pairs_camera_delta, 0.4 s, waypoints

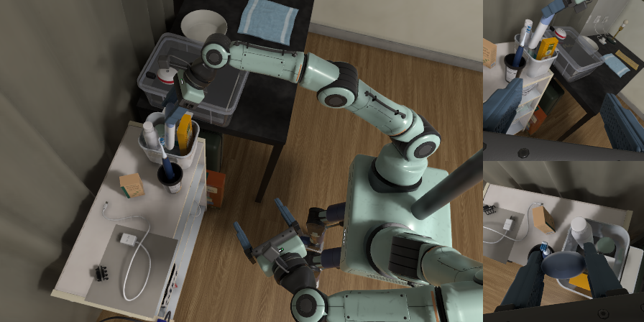R -193 -133 924, -61 55 57, -25 -82 51, 48. L 39 124 760, -40 -62 68, 87 -49 6, 94. Camera 1068, 8 -44 -89

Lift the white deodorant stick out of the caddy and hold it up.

R: position x=+63 y=+93 z=-60 rotation rx=-6.8 ry=-2.3 rz=-17.3 grip=-10 | L: position x=-68 y=+31 z=+64 rotation rx=-7.9 ry=+0.2 rz=-0.5
